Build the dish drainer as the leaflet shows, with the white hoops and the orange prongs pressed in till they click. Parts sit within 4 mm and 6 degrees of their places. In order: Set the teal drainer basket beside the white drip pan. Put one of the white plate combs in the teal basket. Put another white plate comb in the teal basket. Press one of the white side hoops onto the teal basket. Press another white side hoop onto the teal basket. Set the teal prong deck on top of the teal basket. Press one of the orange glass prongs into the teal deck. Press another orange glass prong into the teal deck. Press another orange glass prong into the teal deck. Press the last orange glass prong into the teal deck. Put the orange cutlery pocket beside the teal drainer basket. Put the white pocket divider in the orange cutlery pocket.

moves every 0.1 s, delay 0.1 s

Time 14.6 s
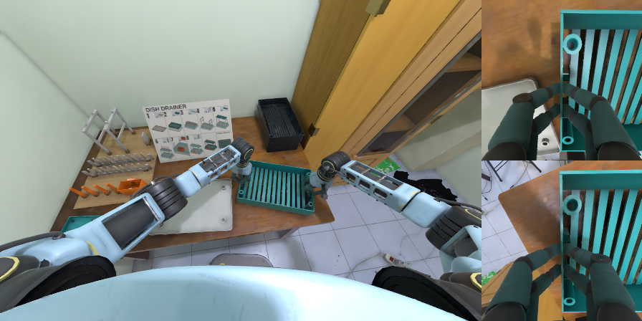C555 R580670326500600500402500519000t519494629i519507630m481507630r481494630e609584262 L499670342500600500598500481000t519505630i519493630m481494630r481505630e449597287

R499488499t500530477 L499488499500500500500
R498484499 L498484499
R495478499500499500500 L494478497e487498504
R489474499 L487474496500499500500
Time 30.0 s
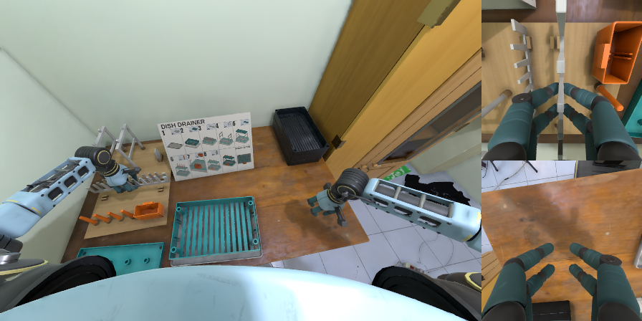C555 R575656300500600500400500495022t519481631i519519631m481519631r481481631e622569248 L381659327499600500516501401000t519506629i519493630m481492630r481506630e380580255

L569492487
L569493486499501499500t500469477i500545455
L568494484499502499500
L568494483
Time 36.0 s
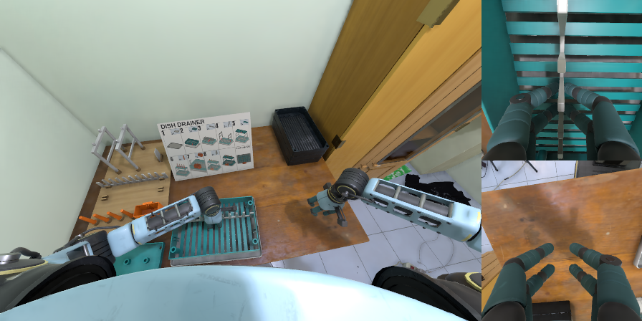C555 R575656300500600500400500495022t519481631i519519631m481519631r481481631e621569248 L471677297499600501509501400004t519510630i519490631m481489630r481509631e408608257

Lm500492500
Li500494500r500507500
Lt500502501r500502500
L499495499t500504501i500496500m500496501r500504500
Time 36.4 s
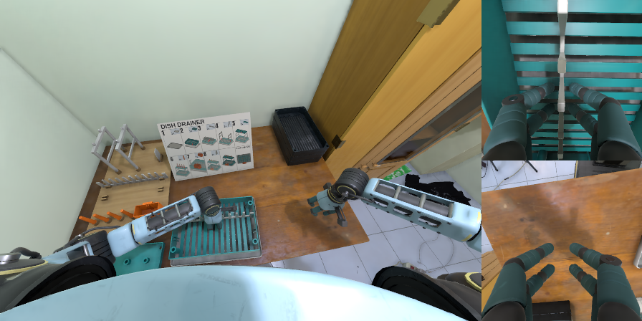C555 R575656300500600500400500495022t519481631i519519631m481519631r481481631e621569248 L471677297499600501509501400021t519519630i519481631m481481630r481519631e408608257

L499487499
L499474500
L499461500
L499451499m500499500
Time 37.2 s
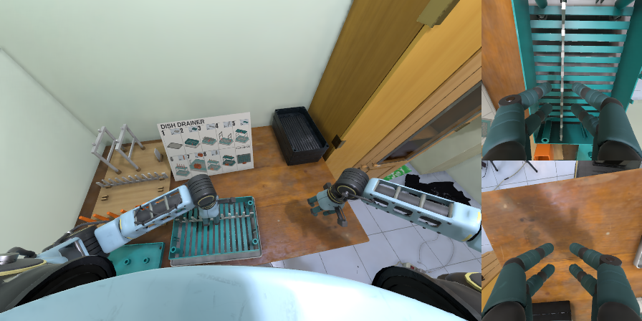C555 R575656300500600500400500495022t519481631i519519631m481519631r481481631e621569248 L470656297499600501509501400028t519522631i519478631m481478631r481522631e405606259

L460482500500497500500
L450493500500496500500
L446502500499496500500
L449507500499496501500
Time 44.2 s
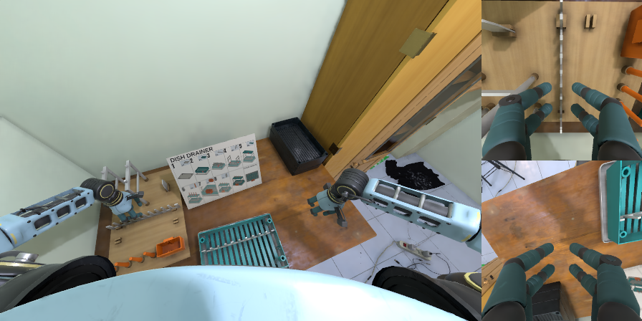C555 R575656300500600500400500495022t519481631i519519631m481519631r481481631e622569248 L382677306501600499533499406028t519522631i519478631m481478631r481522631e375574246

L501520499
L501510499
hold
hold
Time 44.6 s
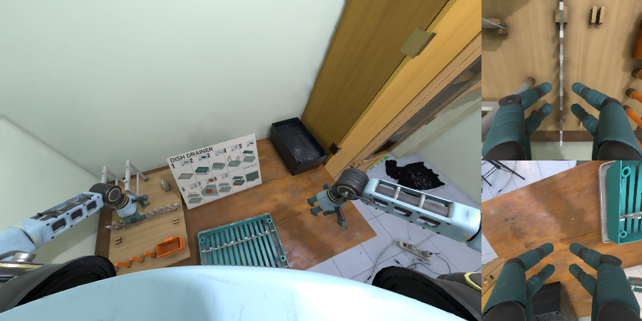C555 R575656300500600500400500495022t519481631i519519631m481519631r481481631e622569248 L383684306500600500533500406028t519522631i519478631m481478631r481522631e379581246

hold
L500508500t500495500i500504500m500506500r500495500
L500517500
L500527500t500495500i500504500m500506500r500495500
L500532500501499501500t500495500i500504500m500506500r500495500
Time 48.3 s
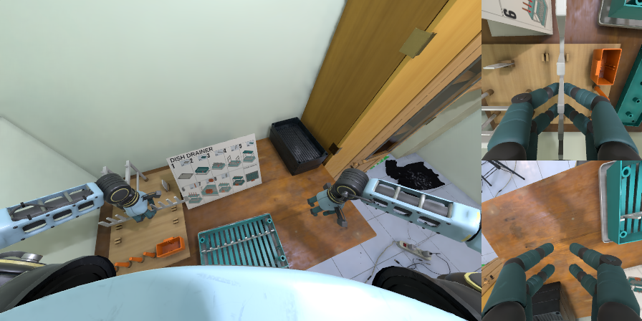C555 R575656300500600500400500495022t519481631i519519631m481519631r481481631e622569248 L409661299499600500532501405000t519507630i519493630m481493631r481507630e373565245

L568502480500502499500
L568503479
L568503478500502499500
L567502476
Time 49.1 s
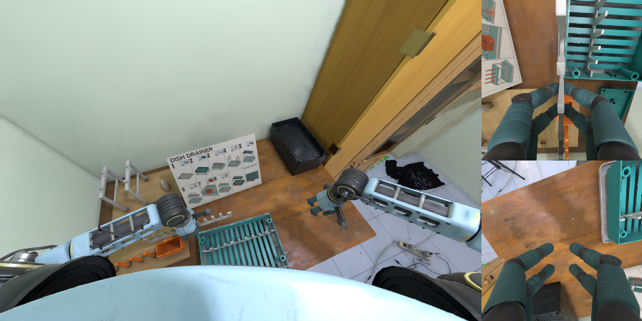C555 R575656300500600500400500495022t519481631i519519631m481519631r481481631e622569248 L454664284500600500529500404000t519507630i519493630m481493631r481507630e388595244

L564502470500501500500t500468476r500455455
L564502469
L564503468501502499500
L563505468e551525499
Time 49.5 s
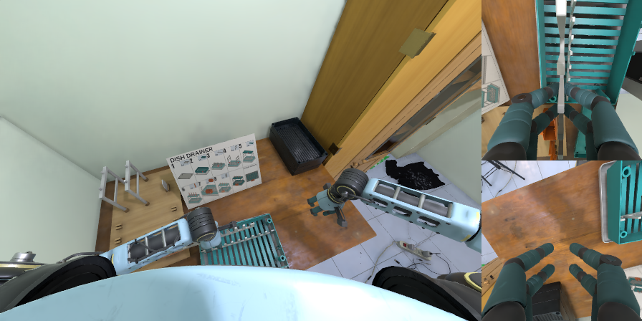C555 R575656300500600500400500495022t519481631i519519631m481519631r481481631e621569248 L475665274499600500528500404000t519507630i519493630m481493631r481507630e403608243

L559509469500502499500e550520498
L554514471e547515497
L543521476e538510496
L530528483
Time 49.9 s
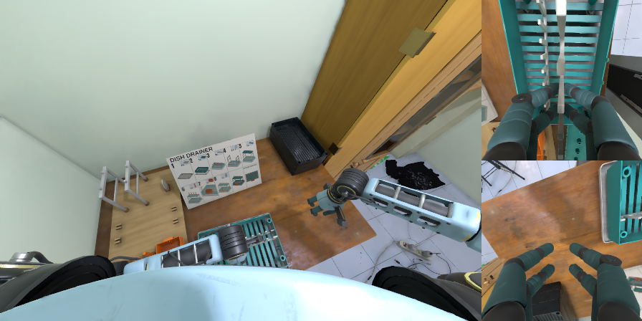C555 R575656300500600500400500495022t519481631i519519631m481519631r481481631e621569248 L495668264499600500526500403000t519507630i519493630m481493631r481507630e420616243

L516531490
L506531495
L501524497
L499514499i500543456
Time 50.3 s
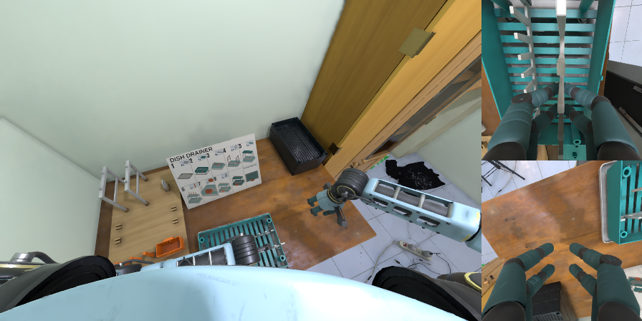C555 R575656300500600500400500495022t519481631i519519631m481519631r481481631e621569248 L501678261499600500526500403000t519507630i519493630m481493631r481507630e427617241

hold
hold
hold
hold
hold
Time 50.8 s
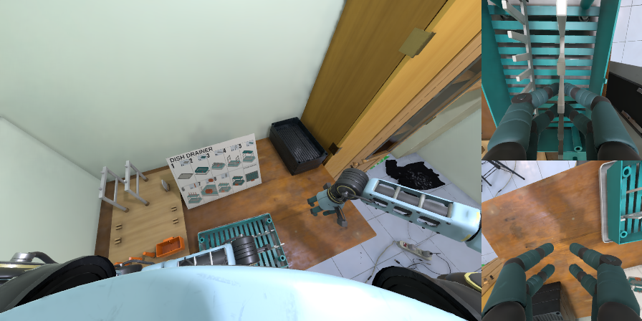C555 R575656300500600500400500495022t519481631i519519631m481519631r481481631e621569248 L501681261500600500526500403000t519507630i519493630m481493631r481507630e428617241

hold
L498500499
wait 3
L498500499501500502500
L498502498501501504500
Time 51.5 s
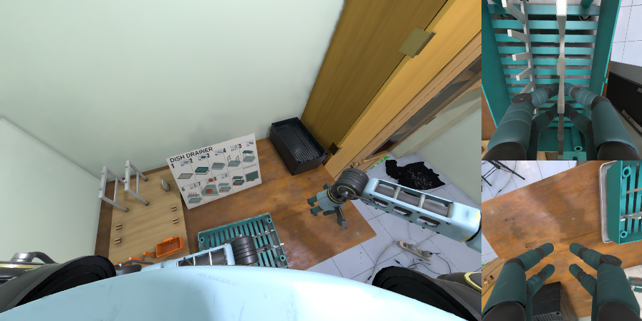C555 R575656300500600500400500495022t519481631i519519631m481519631r481481631e621569248 L501681261500600500526500403000t519507630i519493630m481493631r481507630e427617241

L497504498500501505500
L498505498500501504500
L499506499
L501508500501500500500
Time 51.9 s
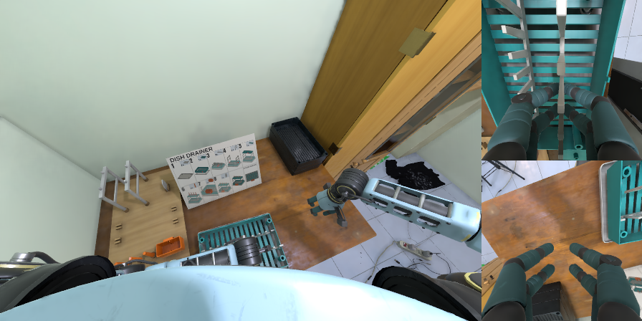C555 R575656300500600500400500495022t519481631i519519631m481519631r481481631e621569248 L500682261495600500525501403000t519507630i519493630m481493631r481507630e429618241

L501510500501500498500
L500511499501500497500
L499512499t500468477
L499512499
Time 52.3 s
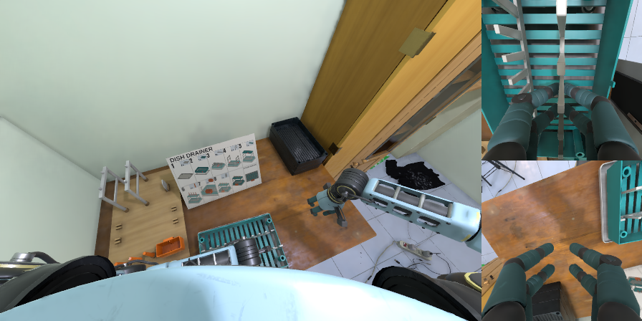C555 R575656300500600500400500495022t519481631i519519631m481519631r481481631e621569248 L500686261497600501525502403000t519507630i519493630m481493631r481507630e430618241

L498509499
L499505499
hold
hold
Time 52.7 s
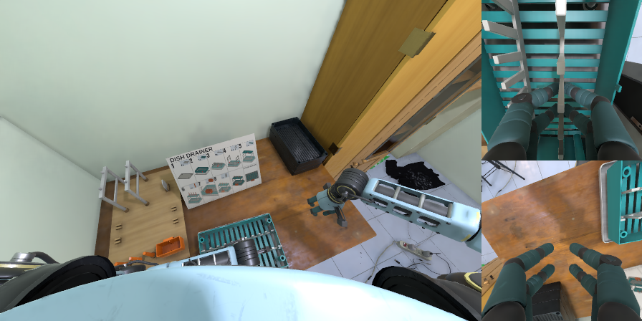C555 R575656300500600500400500495022t519481631i519519631m481519631r481481631e621569248 L500688261497600501525502403000t519507630i519493630m481493631r481507630e429618241

hold
L499506499
L499512499
L499517499
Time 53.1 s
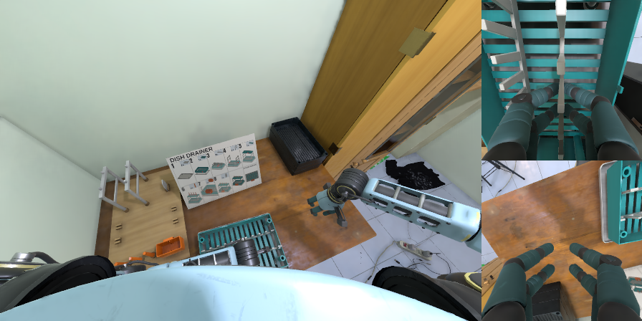C555 R575656300500600500400500495022t519481631i519519631m481519631r481481631e621569248 L500690261497600501525502403000t519507630i519493630m481493631r481507630e430618241

L499519500
L499518500
L499516500
L499510499
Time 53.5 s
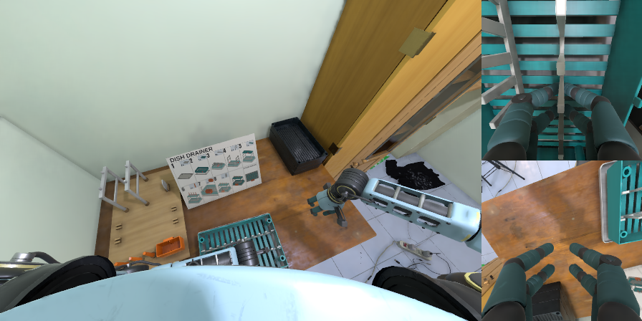C555 R575656300500600500400500495022t519481631i519519631m481519631r481481631e621569248 L500696261497600501525502403000t519507630i519493630m481493631r481507630e431618241

L499505499
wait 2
Lt500475485i500537469m500539469r500462469
L499500499t500491496i500515492m500515492r500485492
Lt500501500i500499500m500499500r500501500
Lt500503500i500497500m500497500r500503500
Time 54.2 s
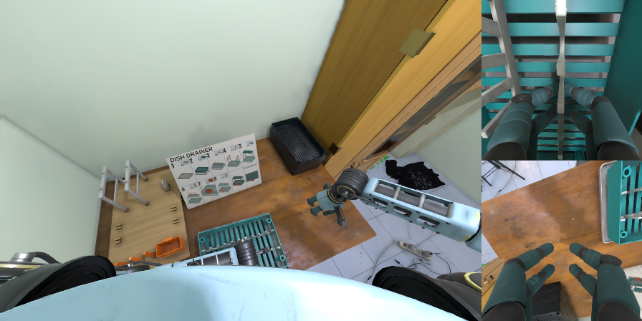C555 R575656300500600500400500495022t519481631i519519631m481519631r481481631e621569248 L500697261497600501525502403000t519508630i519492630m481492631r481508630e432618241

Lt500505500i500496500m500496500r500505500
Lt500510500i500490500m500489500r500510500
Lt500512501i500490501
Lt500511501i500494501m500494500
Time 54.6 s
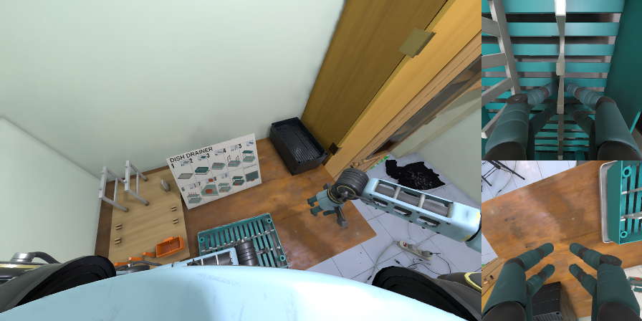C555 R575656300500600500400500495022t519481631i519519631m481519631r481481631e621569248 L500697261497600501525502403013t519515630i519485630m481485631r481515631e432618241

Lt500508501
L499496499t500514500i500493500m500493500r500508500e498499503
L499487499t500513500i500493500e495499503
L499473499t500506500e492499502
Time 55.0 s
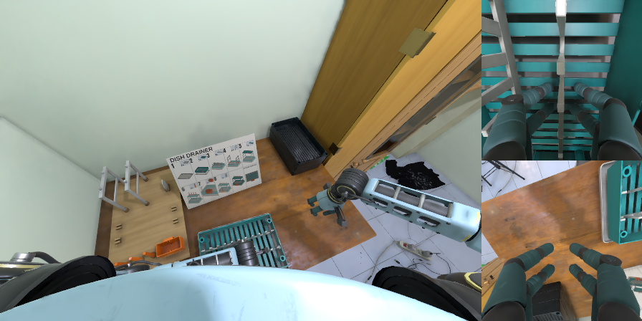C555 R575656300500600500400500495022t519481631i519519631m481519631r481481631e621569248 L500697261497600501525502403034t519528631i519478631m481478631r481522631e432618241

L499458499t500497500e490499500
L499449499t500494500e490499500
L498446500500502500500
L492449505500504500500
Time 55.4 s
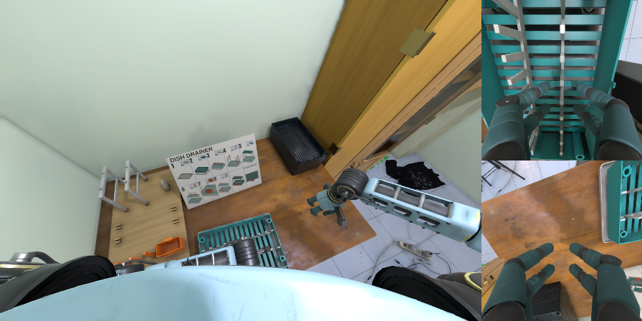C555 R575656300500600500400500495022t519481631i519519631m481519631r481481631e621569248 L500683261498600501525502403037t519528631i519474631m481474631r481526631e429617241

L483454512500507500500
L471461521500509501500
L461468529500512501500
L453475535500514501500
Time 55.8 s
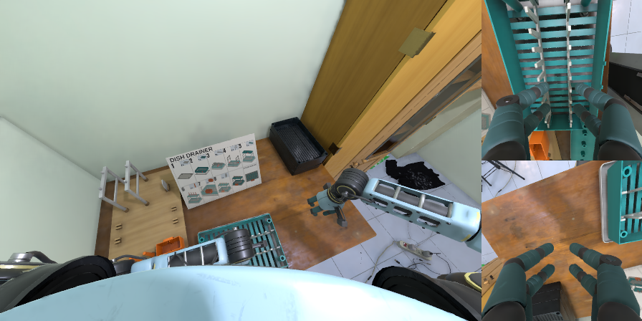C555 R575656300500600500400500495022t519481631i519519631m481519631r481481631e621569248 L494668266498600501517502401036t519527631i519474631m481474631r481526631e423616244

L448481539500516501500
L446485541500517500500e454475522
L445487541500518500500
L444489540500519500500
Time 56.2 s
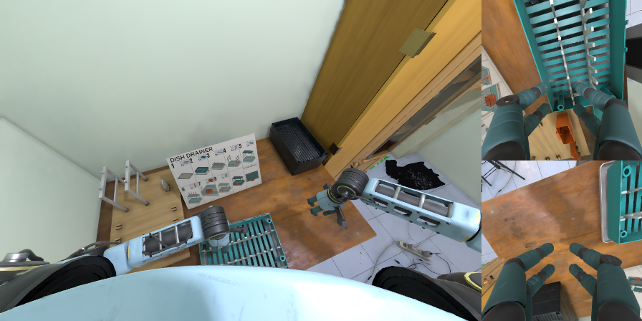C555 R575656300500600500400500495022t519481631i519519631m481519631r481481631e621569248 L478662279498600502499502400036t519527631i519474631m481474631r481526631e409611250

L444489540500519501500
L444489539500520501500
L444489539500520500500
L444489538500521500500
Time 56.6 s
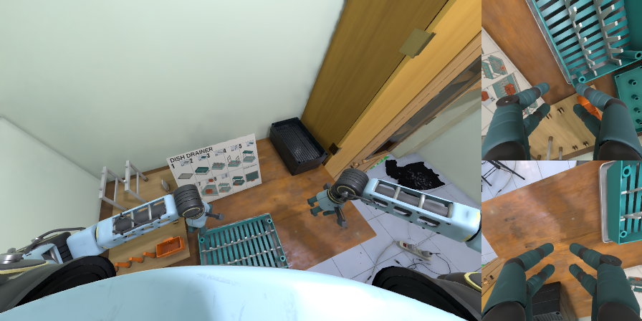C555 R575656300500600500400500495022t519481631i519519631m481519631r481481631e621569248 L460659292499600502476501403036t519527631i519474631m481474631r481526631e395600255

L443489538500521500500
L443489537500521501500
L442489536500521501500
L442489535500521500500
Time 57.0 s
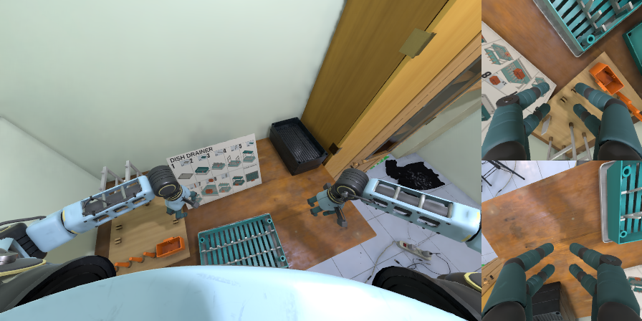C555 R575656300500600500400500495022t519481631i519519631m481519631r481481631e622569248 L441655305499600501454501411036t519527631i519474631m481474631r481526631e384587256

L441489534500521500500
L441488534500521500500
L441488533500521501500
L441488532500521501500
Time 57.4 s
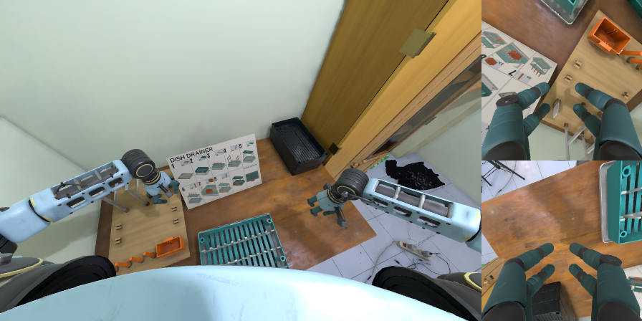C555 R575656300500600500400500495022t519481631i519519631m481519631r481481631e622569248 L421652317500600501434501425036t519527631i519474631m481474631r481526631e379578256

L440488530500520501500
L439488529500519500500
L438487528500518501500
L438488527500517501500
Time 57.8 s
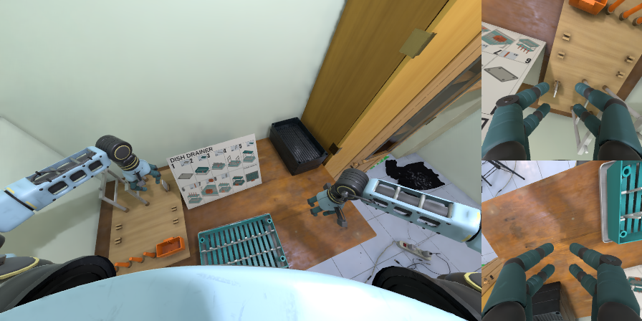C555 R575656300500600500400500495022t519481631i519519631m481519631r481481631e622569248 L401648328500600500418500442036t519527631i519474631m481474631r481526631e377573257

L438488525500517501500
L441489523500515501500
L446493521500513501500
L456499517500510501500
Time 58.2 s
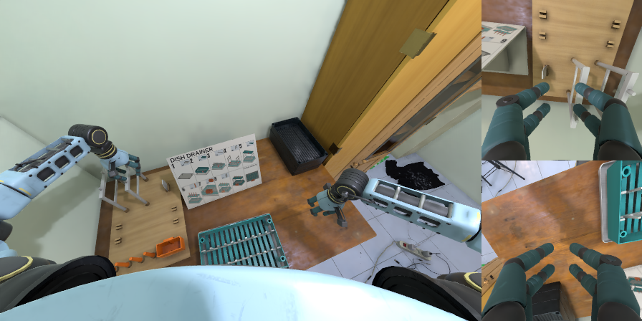C555 R575656300500600500400500495022t519481631i519519631m481519631r481481631e622569248 L381644337500600500409500458036t519527631i519474631m481474631r481526631e378572261

L468505512501508501500
L481508507
L491506502
L497503500500501501500
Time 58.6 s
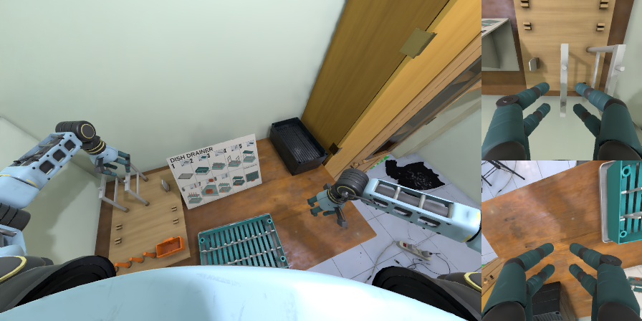C555 R575656300500600500400500495022t519481631i519519631m481519631r481481631e622569248 L370645341500600500406500466036t519527631i519474631m481474631r481526631e381574266

hold
hold
hold
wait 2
L501499499
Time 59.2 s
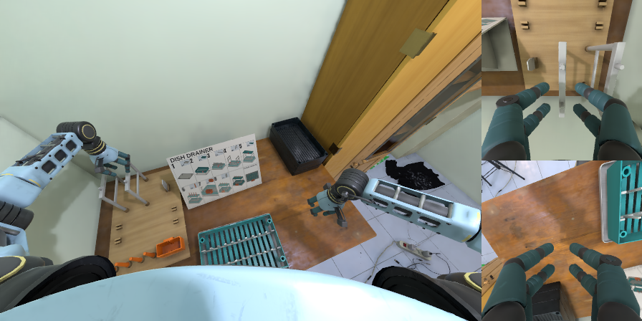C555 R575656300500600500400500495022t519481631i519519631m481519631r481481631e622569248 L370646341500600500406500467036t519527631i519474631m481474631r481526631e382575267

L502499499
hold
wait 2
L500507498t500496500i500505500m500505500r500496500
L499516498
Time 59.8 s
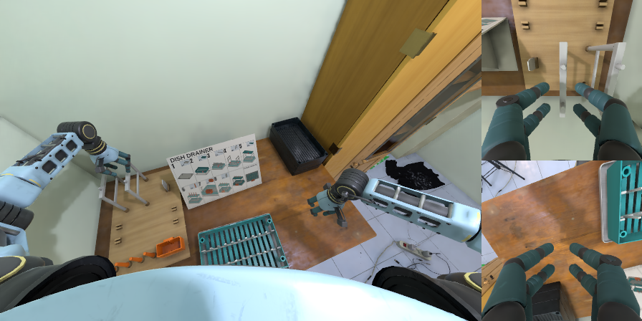C555 R575656300500600500400500495022t519481631i519519631m481519631r481481631e622569248 L370646341500600500406500467036t519527631i519474631m481474631r481526631e382575267

L499525498t500496500i500505500m500505500r500496500
L500528498t500496500i500505500m500505500r500496500
L500525498t500496500i500505500m500505500r500496500
L500519498t500496500i500505500m500505500r500496500
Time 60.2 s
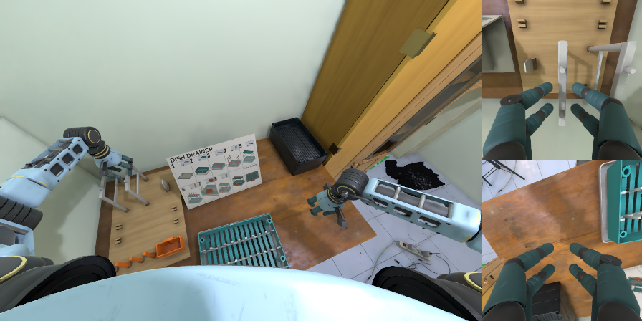C555 R575656300500600500400500495022t519481631i519519631m481519631r481481631e622569248 L370653341500600500406500467026t519522631i519480631m481480631r481522631e384578268

L500511498t500496500i500505500m500505500r500496500
L501505499t500496500i500505500m500505500r500496500
Lt500496500i500505500m500505500r500496500
Lt500496500i500505500m500505500r500496500
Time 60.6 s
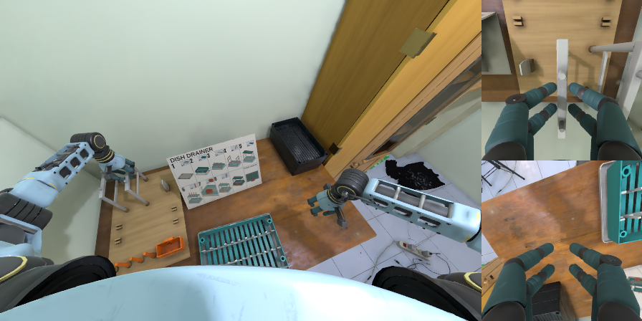C555 R575656300500600500400500495022t519481631i519519631m481519631r481481631e622569248 L370658341500600500406500467015t519517631i519486631m481486631r481517631e386580269

Lt500501500i500502500m500506500r500496500
Lt500494497i500511495m500511495r500490496
Lt500479490i500531481m500531481r500470483
Lt500468480i500543463m500543462r500456464
L500497499t500466477i500545458m500545456r500453458
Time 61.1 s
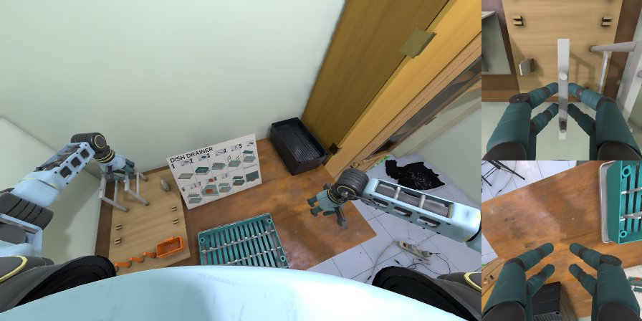C555 R575656300500600500400500495022t519481631i519519631m481519631r481481631e622569248 L370658341500600500406500467007t519514630i519490630m481490631r481514630e386580269

L500494498m500545457r500454459
L500491498t500468478
L501487498
L501482499
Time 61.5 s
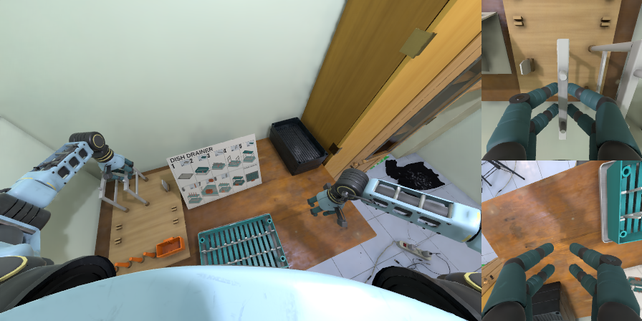C555 R575656300500600500400500495022t519481631i519519631m481519631r481481631e622569248 L370657341500600500406500467006t519513629i519490630m481491631r481513630e385579269

L501475499
L502466499
L504456499
L511451500
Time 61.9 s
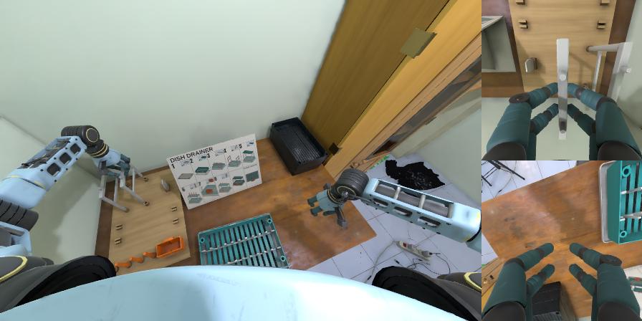C555 R575656300500600500400500495022t519481631i519519631m481519631r481481631e622569248 L370648341499600501406500467006t519513629i519490630m481491631r481513630e383576267

L522452502
L534459503e496489502
L545469505e500494505
L547479505
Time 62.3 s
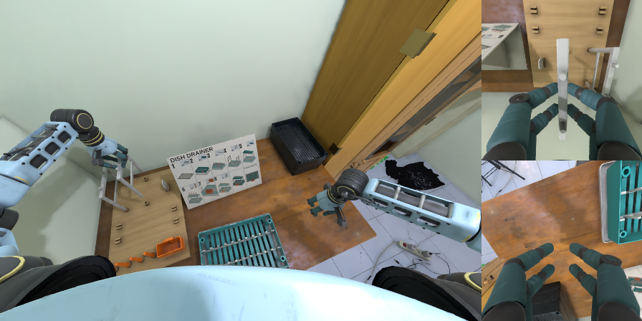C555 R575656300500600500400500495022t519481631i519519631m481519631r481481631e622569248 L378633342499600501406499466006t519513629i519490630m481491631r481513630e380571265

L543488504
L532494503
L519497501
hold
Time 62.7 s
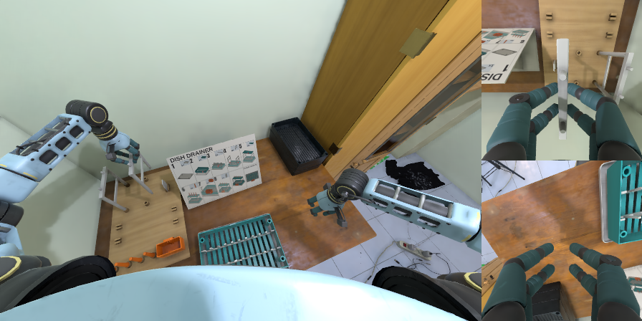C555 R575656300500600500400500495022t519481631i519519631m481519631r481481631e622569248 L391629343499600500406499466006t519513629i519490630m481491631r481513630e380571267

hold
hold
hold
B498499500
B492494499
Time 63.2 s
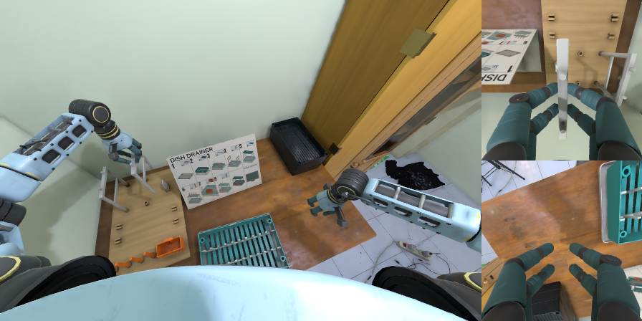C555 R575656300500600500400500495022t519481631i519519631m481519631r481481631e622569248 L392629344499600500406500467006t519513629i519490630m481491631r481513630e381572267

B483488497
B474483495
Lt500469479m500545456 B466478493
B459473492
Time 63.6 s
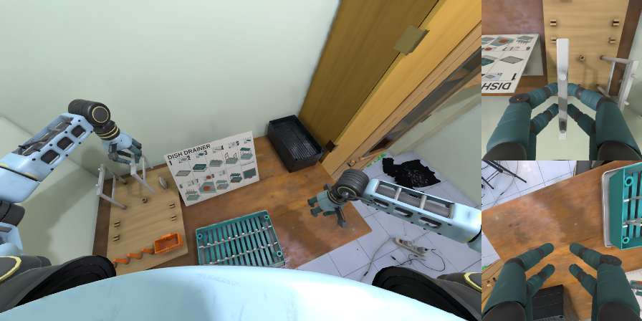C555 R576656299500600500400500495022t519481631i519519631m481519631r481481631e623569245 L392630342500600500406500467006t519513629i519490630m481491631r481513630e382571265

B453469492
B449466491
B446465490
B445464490
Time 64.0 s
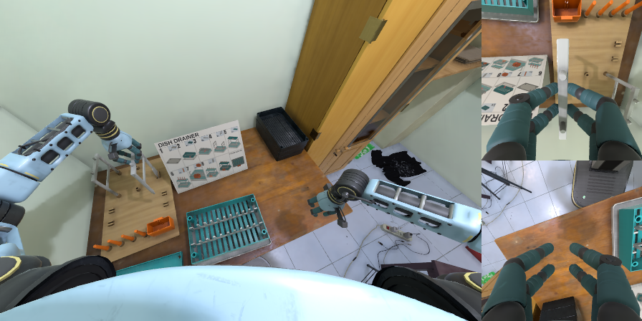C555 R575656299500600500400500495022t519481631i519519631m481519631r481481631e622569247 L392629343500600500406500467006t519513629i519490630m481491631r481513630e381572267

B445464490
B447465490
B450467491
B455470492
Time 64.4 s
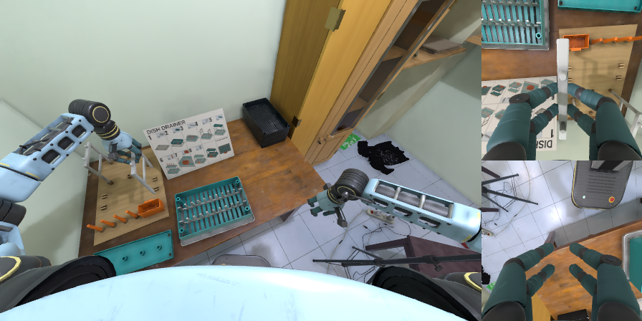C555 R575656300500600500400500495022t519481631i519519631m481519631r481481631e621569248 L392629344499600500406500467006t519513629i519490630m481491631r481513630e381572268

B461475493
B468479494
B476484495
B484490497
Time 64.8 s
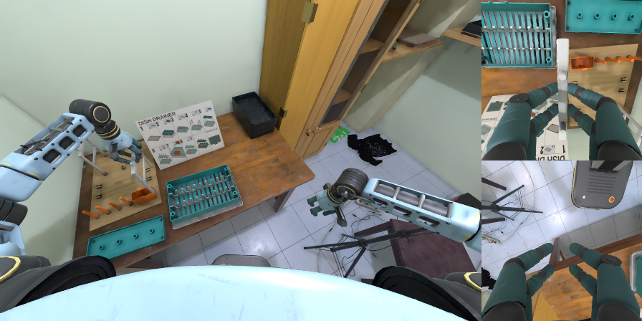C555 R575656301500600500400500495022t519481631i519519631m481519631r481481631e621570249 L392629344499600501406499467006t519513629i519490630m481491631r481513630e380572269

hold
hold
hold
hold
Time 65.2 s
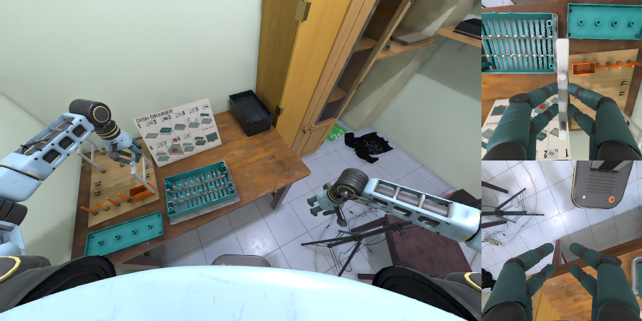C555 R575656301500600500400500495022t519481631i519519631m481519631r481481631e621570249 L392629344499600501406500467006t519513629i519490630m481491631r481513630e380572269

hold
hold
hold
hold
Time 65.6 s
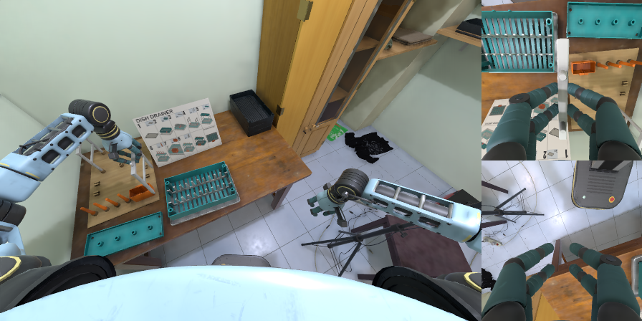C555 R575656300500600500400500495022t519481631i519519631m481519631r481481631e622569247 L392629343499600500406500467006t519513629i519490630m481491631r481513630e381572267

Lt500469480r500454458
hold
hold
hold
